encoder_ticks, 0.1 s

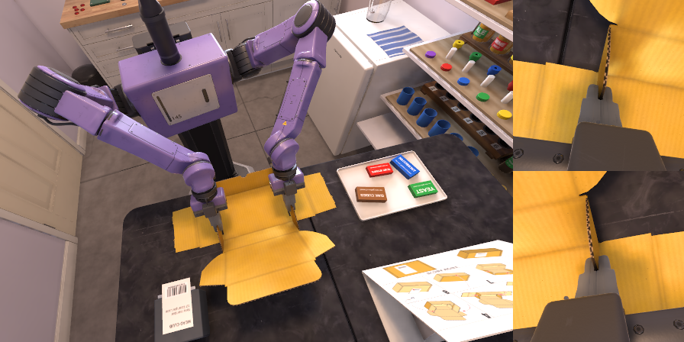R joints 140 5 38 107 -60 -49 102, 523 -63 58, 44 -7 -90, -16 -99 0, 3. L joints 137 31 34 109 -70 -46 70, 559 168 58, 45 -6 -89, -15 -99 -1, 3. Torso joints 732. Base. Camera 803 0 760, -50 15 -85, 40 91 -7
3645,2104,2476,3264,1370,1492,3211,3,3602,2397,2438,3289,1248,1524,2840,3,732,0,0,2048

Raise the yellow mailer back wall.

3587,2111,2476,3228,1394,1487,3166,5,3545,2395,2453,3248,1286,1504,2799,6,730,0,0,2048
